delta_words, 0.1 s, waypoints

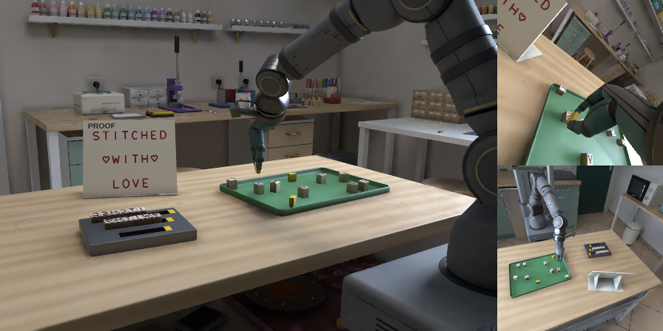R 22 226 1015, 0 100 -1, -17 1 99, 7, tips 13 25 104, 13 52 106, 6 37 56. Base. Camera 307, 0 22 97, 100 -1 0

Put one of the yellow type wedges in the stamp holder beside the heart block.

R left 84 down 7 near 105 ccw 8 close 7t501514496i502487496m500500497 B500500500
